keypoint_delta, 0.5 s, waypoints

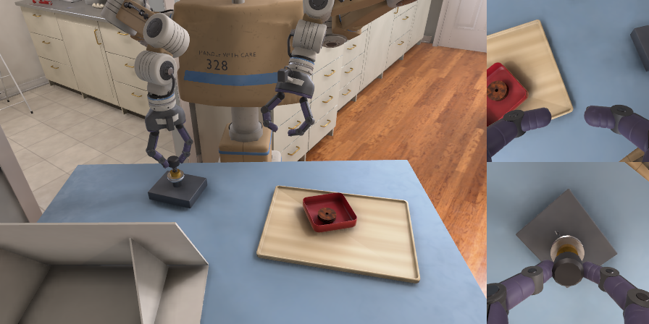R -198 504 760, 0 100 0, 88 0 47, 22, tips 0 -20 146, 0 19 146. L 69 448 765, -30 83 -47, -84 0 54, 28, tips 0 22 130, 0 -22 130. Base. Camera 609, -3 56 83, 100 5 0

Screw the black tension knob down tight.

R500499501514500535486500465t500517494i500476490 L500500500496500502503500498t500500500i500500500 B500500500
